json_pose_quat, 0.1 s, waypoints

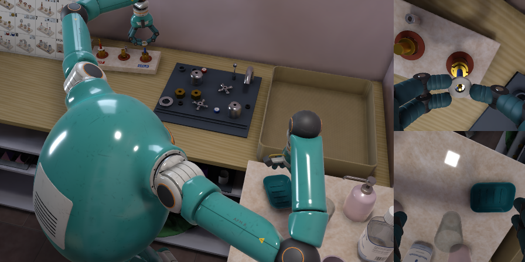R 303 -382 254, 0 1 -100, 50 87 0, 126, tips 0 -75 146, 12 74 147, -12 74 147. L 504 560 115, 0 0 -100, 88 -48 0, 19, tips 0 20 130, 12 -16 131, -12 -16 131. Base. Camera -335 -725 1187, 46 51 -73, 75 -66 1
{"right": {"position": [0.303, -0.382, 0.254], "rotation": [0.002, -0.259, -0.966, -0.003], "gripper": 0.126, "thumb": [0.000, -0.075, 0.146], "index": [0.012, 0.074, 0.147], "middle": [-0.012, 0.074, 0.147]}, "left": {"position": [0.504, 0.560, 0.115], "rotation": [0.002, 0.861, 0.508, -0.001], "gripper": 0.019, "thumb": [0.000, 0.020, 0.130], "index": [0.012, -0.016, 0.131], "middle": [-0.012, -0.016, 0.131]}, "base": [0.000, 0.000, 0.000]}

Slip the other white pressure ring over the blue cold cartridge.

{"left": {"position": [0.504, 0.560, 0.111], "gripper": 0.005, "thumb": [0.000, 0.015, 0.128], "index": [0.012, -0.012, 0.129], "middle": [-0.012, -0.012, 0.129]}, "base": [0.000, 0.000, 0.001]}
